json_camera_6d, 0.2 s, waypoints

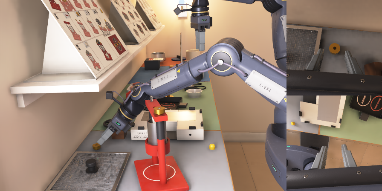R 226 -192 1239, 7 96 28, -11 -28 95, 32. L -144 152 1129, -65 69 31, 14 -29 95, 47. Base. Camera 500, -7 -96 -28
{"right": {"position": [0.226, -0.192, 1.239], "rotation": [-0.991, 0.097, -0.090, -0.113, -0.275, 0.955], "gripper": 0.032}, "left": {"position": [-0.144, 0.152, 1.129], "rotation": [-0.746, -0.660, -0.089, 0.143, -0.288, 0.947], "gripper": 0.047}, "base": [0.000, 0.000, 0.000]}

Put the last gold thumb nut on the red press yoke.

{"right": {"position": [0.225, -0.192, 1.239], "rotation": [-0.991, 0.097, -0.090, -0.113, -0.275, 0.955], "gripper": 0.032}, "left": {"position": [-0.147, 0.155, 1.130], "rotation": [-0.746, -0.660, -0.089, 0.143, -0.289, 0.947], "gripper": 0.047}, "base": [0.000, 0.000, 0.000]}
